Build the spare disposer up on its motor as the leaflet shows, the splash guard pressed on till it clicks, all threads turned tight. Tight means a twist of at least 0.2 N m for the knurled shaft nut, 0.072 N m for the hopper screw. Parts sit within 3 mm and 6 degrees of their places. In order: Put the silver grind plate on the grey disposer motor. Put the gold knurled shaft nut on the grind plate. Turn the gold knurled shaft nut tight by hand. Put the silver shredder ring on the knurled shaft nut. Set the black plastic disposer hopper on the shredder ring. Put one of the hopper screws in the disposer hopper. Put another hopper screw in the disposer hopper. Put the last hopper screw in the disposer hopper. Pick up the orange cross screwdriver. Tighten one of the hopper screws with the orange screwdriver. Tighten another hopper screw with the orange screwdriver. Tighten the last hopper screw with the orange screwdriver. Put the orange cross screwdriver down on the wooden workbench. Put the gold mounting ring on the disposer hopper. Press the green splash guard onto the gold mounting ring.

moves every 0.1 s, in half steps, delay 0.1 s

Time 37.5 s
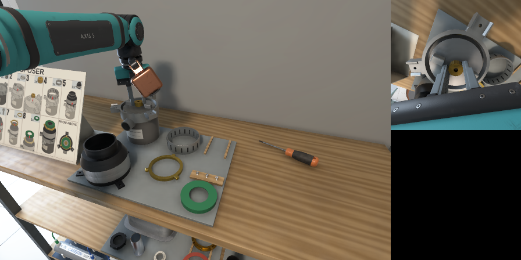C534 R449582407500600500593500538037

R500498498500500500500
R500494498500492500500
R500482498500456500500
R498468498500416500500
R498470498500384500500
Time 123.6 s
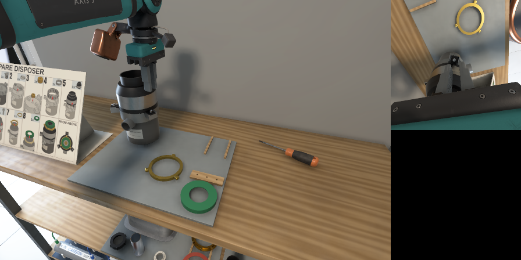C534 R467560388499600500462500408016

hold
hold
B504499500
B515496500
B531492500
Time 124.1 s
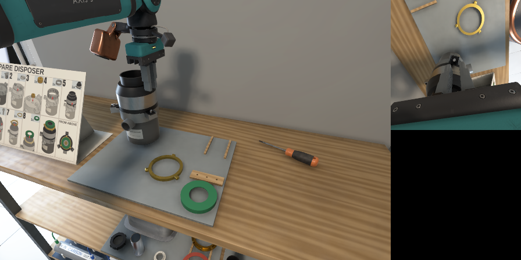C534 R467560388500600500462500408016

R502502502 B545488500
B552486500
B551486500
B543488499
B529492499
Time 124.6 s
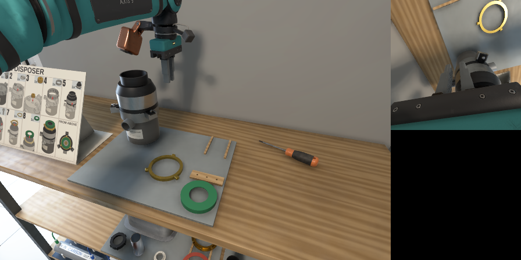C534 R479561409500600500462500408016

hold
hold
hold
hold
hold
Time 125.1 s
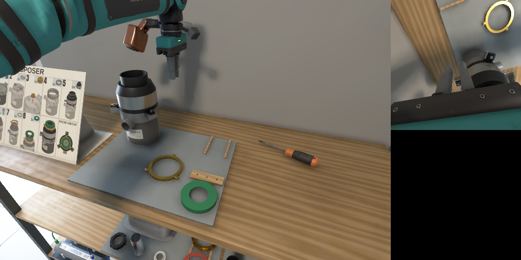C534 R481560412500600500462500408016

hold
hold
R537512485500504500536
R578528472500506500500
R615542458500510500500
